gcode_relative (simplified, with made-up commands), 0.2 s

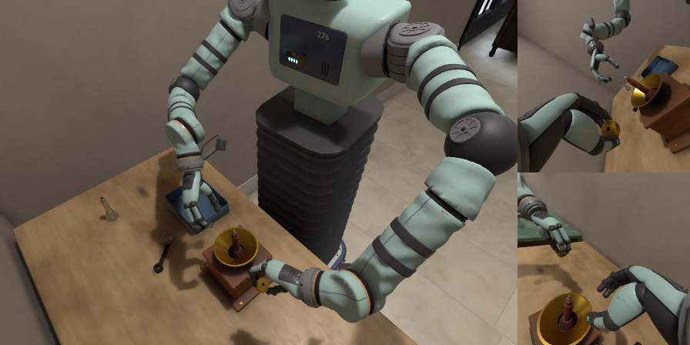R 474 37 1057, -17 46 -87, 94 35 0, 34, tips 13 16 104, 20 63 105, 5 63 105. L 514 229 1034, 25 -38 -89, -16 89 -42, 20, tips 13 -22 104, 20 -55 105, 6 -54 105. Base. Camera 729 417 1653, -52 -47 -72, -66 75 -1

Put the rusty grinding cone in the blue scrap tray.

T1 G91 G1 X-6.4 Y18.9 Z-11.3
T2 G91 G1 X0.0 Y0.3 Z-0.1 A0.0 B0.0 C0.0 S4.3
